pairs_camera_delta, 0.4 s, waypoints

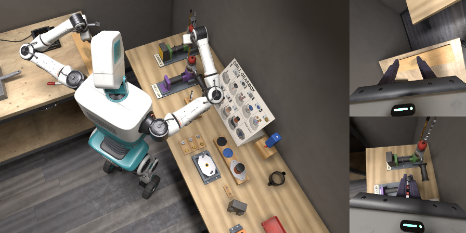R 89 -409 1540, -12 -6 99, 99 -12 11, 7. L -498 -478 1604, -5 -1 100, 19 98 2, 62. Base. Camera 1506, 4 -43 -90

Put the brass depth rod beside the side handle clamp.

R: position x=+0 y=+1 z=+6 grip=-7 | L: position x=+0 y=+0 z=-1 rotation rx=-0.3 ry=-0.2 rz=+0.5 | base forward=+0 left=+0 turn_left=+0.0
